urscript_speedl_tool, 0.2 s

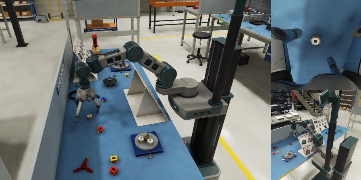R -282 731 957, 0 100 0, -94 0 35, 96, tips 0 -56 158, 124 0 138, 0 60 158, -124 0 138. Base. Camera 1656, 0 53 85, 100 0 0

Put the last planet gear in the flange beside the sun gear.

speedl(in_tool([0.000, 0.000, 0.000, 0.00, 0.00, 0.00]), a=5)
rq_move(135)
set_thumb([0.000, 0.036, 0.000])
set_index([0.000, 0.000, 0.000])
set_middle([0.000, -0.034, 0.000])
set_ring([0.000, 0.000, 0.000])
set_base([0.000, 0.000, 0.00])
